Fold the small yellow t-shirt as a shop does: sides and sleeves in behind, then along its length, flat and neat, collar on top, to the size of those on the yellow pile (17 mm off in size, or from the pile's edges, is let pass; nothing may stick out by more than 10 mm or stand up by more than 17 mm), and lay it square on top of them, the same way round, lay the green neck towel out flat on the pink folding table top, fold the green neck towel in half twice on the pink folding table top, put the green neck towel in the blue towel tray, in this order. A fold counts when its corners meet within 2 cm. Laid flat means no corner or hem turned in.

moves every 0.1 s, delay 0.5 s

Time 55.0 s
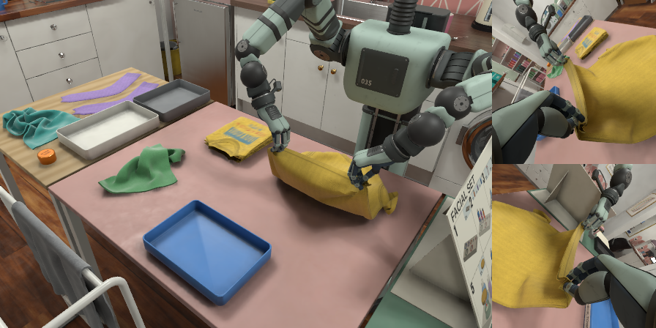C536 R523645466501600500558500419000t514536602i519549605m504549605r490543603e542555520 L571645426500600500591500459000t509455599i518459604m502450607r490459602e656570434

R491513491 L492513490
R491513491 L491513491
R491513491 L491513490
R492513490 L491513490
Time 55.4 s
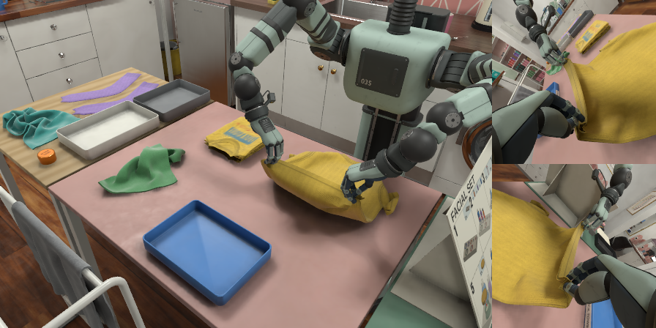C536 R518652461501600500558500419000t514536602i519549605m504549605r490543603e535564517 L566652421500600499591500459000t509455599i518459604m502450607r490459602e648575432

R492513490 L492513491
R492512491 L492512491
R492511492 L492511491
R492510491 L492510491500500501500
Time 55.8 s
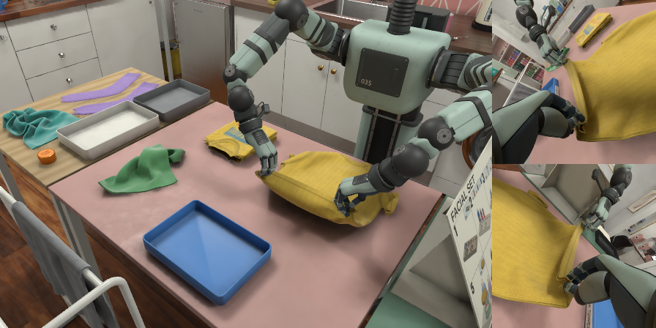C536 R514658456501600500558500419000t514536602i519549605m504549605r490543603e530571515 L562658416500600499591500459000t509455599i518459604m502450607r490459602e642579431

R492510491 L492509491
R492509492 L492509491500500500500
R493508492 L493509492
R493508492 L494508493
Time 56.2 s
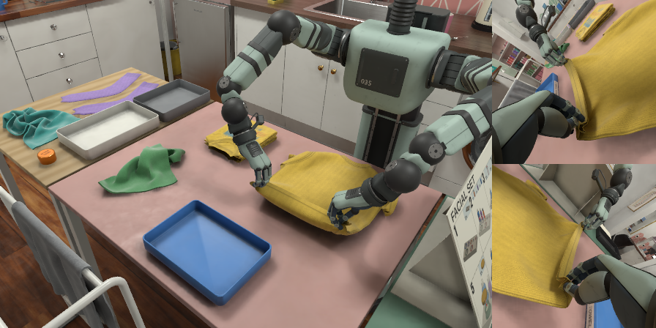C536 R510664451501600500558500419000t514536602i519549605m504549605r490543603e526580514 L558664411500600499591500459000t509455599i518459604m502450607r490459602e636585430

R494507493 L494507492
R495506494 L494506493
R495506494 L494505494
R496505495 L496505496
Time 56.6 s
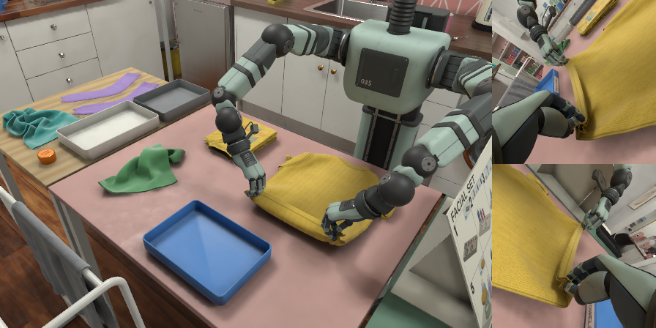C536 R506668447501600500558500419000t514536602i519549605m504549605r490543603e522589513 L555668407500600500591500459000t509455599i518459604m502450607r490459602e631590430

R498502498 L498503498
R500500501 L500500500
hold
hold
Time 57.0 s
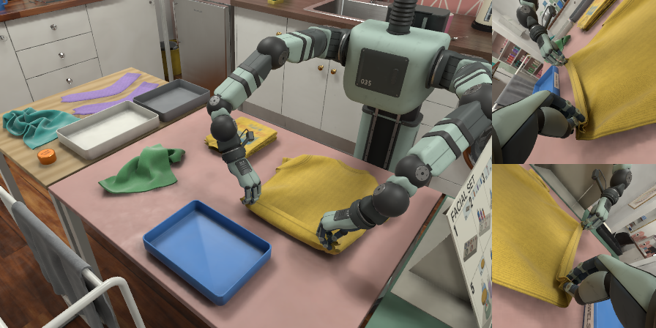C536 R503672443501600500558500419000t514536602i519549605m504549605r490543603e520598514 L551671403500600499591500459000t509455599i518459604m502450607r490459602e626595431

hold
hold
hold
L501499500
